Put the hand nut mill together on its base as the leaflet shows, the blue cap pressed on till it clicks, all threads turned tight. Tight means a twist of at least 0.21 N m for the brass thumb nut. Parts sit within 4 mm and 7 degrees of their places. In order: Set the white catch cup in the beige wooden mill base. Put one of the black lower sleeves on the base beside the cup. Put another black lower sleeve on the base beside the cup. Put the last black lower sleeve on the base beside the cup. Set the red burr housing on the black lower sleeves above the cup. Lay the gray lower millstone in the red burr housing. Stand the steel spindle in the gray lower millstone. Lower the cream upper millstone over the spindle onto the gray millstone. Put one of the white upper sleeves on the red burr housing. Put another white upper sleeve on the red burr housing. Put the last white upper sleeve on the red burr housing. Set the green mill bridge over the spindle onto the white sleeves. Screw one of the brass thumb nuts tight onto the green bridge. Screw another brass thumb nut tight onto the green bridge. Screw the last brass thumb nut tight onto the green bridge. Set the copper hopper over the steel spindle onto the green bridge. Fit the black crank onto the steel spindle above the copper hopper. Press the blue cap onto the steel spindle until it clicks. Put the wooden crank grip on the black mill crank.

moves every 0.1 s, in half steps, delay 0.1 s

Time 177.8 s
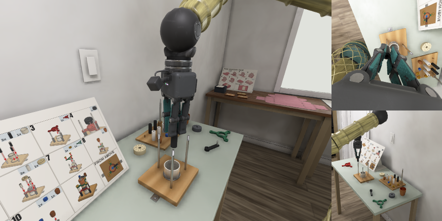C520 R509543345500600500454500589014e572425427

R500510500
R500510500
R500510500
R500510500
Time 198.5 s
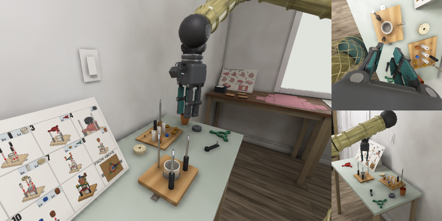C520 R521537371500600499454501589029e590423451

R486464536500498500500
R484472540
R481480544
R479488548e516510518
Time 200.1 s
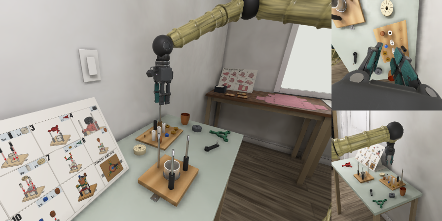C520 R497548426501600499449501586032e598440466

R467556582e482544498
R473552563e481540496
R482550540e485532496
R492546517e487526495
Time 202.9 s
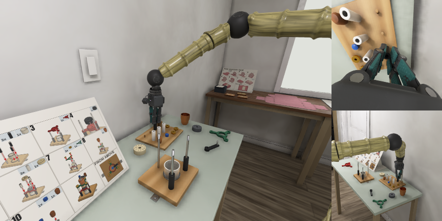C520 R489583446500600500447500585014e589461463

hold
R502478498
R502456500
R500436500
R502430498e517470510
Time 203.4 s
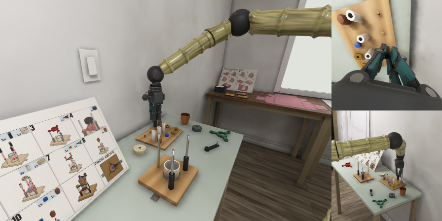C520 R489577447500600500447500585014e590458464

R501432494e519470510
R502440486e513470505
R502444466e506470499
R506450441500502498500e501470494
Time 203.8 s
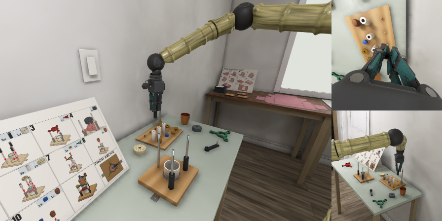C520 R489563444500600500447500585014e594451466

R507452415e497464486
R511456394500502500500e488462479
R512460382500504500500e481464472
R511464378500504500500e476466466
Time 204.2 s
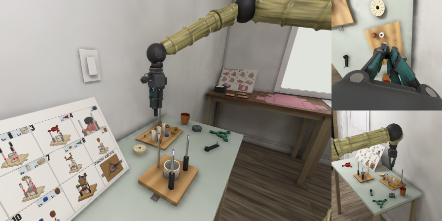C520 R491553425500600500449500586014e593443463

R513466378500504498500e474466463
R513464378500504498500e471466459
R513464378500504500500e469466455
R511464378498504500500e469466451
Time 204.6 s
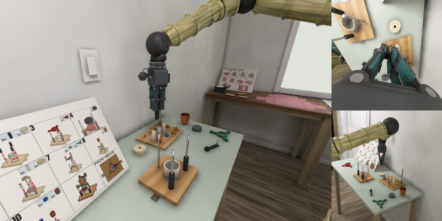C520 R494546398500600501451499587014e587435454

R512466384498504500500e468470449
R511474394e471476451
R509484415500502500500e473484459
R507494435
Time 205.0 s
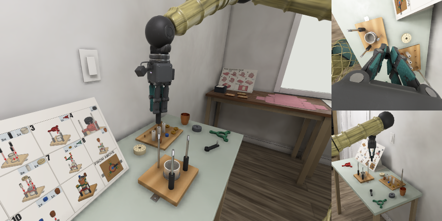C520 R497539374500600501454499589014e581428443

R504508461
R502518482
R500514496
R500506500
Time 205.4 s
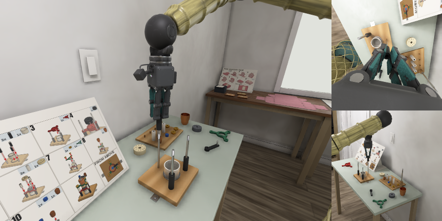C520 R498541367500600501454499589014e577427438

hold
hold
hold
hold
R500500502
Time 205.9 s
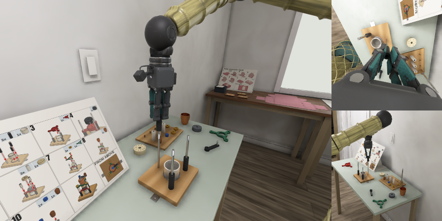C520 R498542367500600500454499589014e576428438

R500500502
hold
hold
R500502500
R500506500
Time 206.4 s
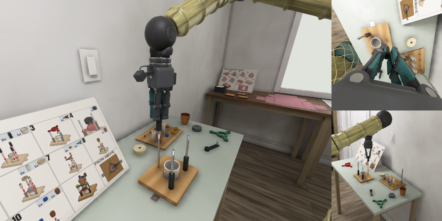C520 R497542367500600500454499589014e577428438

R500510500
R500510500
R502510500
R502508500
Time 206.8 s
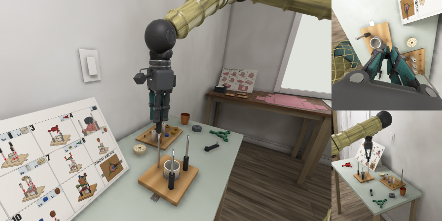C520 R497544368500600501454499589014e576429437

R500508498
R500510498
R500512498
R500500498
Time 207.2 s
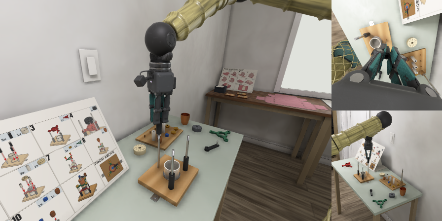C520 R498545368500600501454499589014e576429437

hold
hold
hold
hold
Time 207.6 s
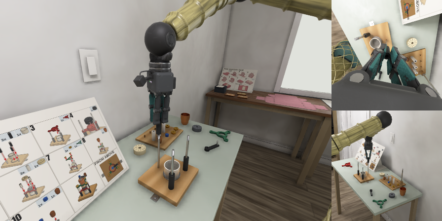C520 R497545367500600500454500589014e576429437

R500500500
hold
R500496500
R500494500
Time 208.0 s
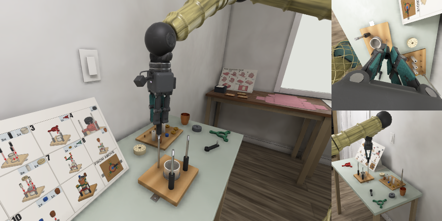C520 R498545367500600500454500589014e576429437

R502494498
R502498496500500498500
R502504496
R500508498
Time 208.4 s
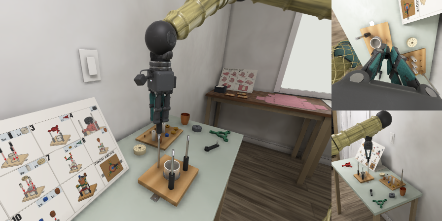C520 R498544367500600500454500589014e576428437

R500510500
R502510500
R502510498
R500510498
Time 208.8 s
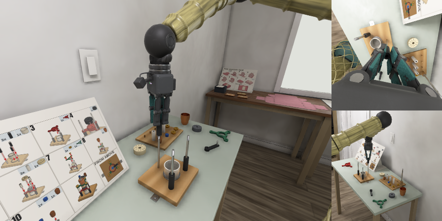C520 R498547367501600500454500589014e575429437

R500510500
R502510500
R502510500
R500510498
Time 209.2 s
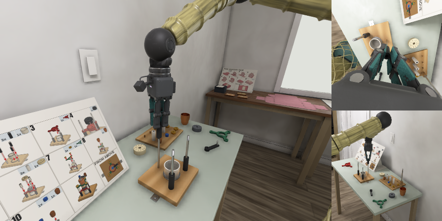C520 R498549367501600500454500589014e574430436

R500510498
R500510498
R500506500
hold
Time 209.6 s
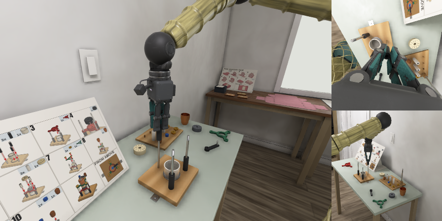C520 R498551367501600500454500589014e574431435

hold
hold
hold
hold
R502516500e496514502
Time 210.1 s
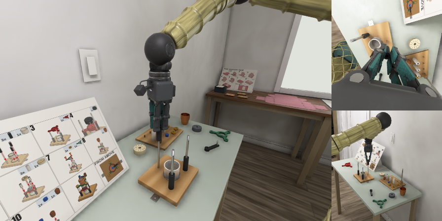C520 R498551367501600500454500589014e574431436

R502536500e490524499
R500554500e485528494
R500562498e483532490
R500564498e483534490
